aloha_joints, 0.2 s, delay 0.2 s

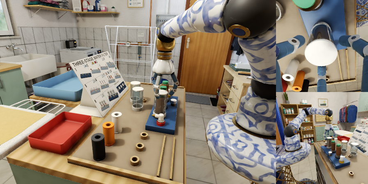R joints -58 55 -95 118 56 78 165, 429 -45 158, -1 -1 -100, -74 67 0, 67, tips 0 -42 147, 36 21 146, -37 21 146. Torso joints 558. Base. Camera 348 620 422, 25 -89 -37, -96 -28 2
[-1.018, 0.956, -1.665, 2.062, 0.970, 1.361, 2.872, 0.47, 0.000, -0.042, 0.147, 0.036, 0.021, 0.146, -0.037, 0.021, 0.146, 0.558, 0.000, 0.000, 0.000]

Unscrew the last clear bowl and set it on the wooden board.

[-1.018, 0.956, -1.665, 2.062, 0.970, 1.361, 2.872, 0.27, 0.000, -0.027, 0.144, 0.020, 0.011, 0.142, -0.019, 0.011, 0.143, 0.558, 0.000, 0.000, 0.000]
